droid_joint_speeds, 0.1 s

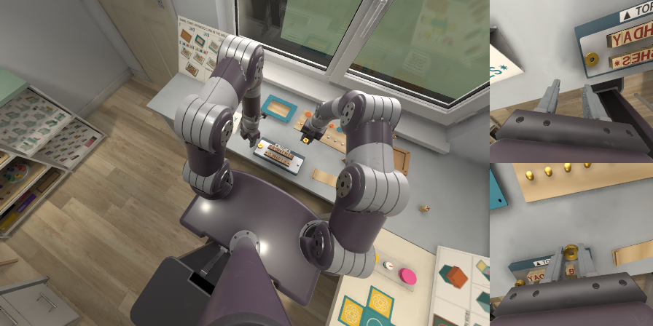R joints -20 48 23 74 -1 33 -158, 501 -34 91, 2 0 -100, -3 -100 0, 26. L joints 4 20 50 99 -3 11 152, 356 214 80, -2 1 -100, -45 -89 0, 44. Torso joints 723. Base. Camera -8 29 822, 31 18 -93, 50 -87 0

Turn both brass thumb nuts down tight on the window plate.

[-0.07, -0.50, 0.56, 0.84, -0.02, -0.90, 0.09, 1.00, -0.40, 0.37, -0.06, -0.38, 0.09, 0.07, 0.34, 0.53, 0.000, 0.000, 0.000, 0.00]
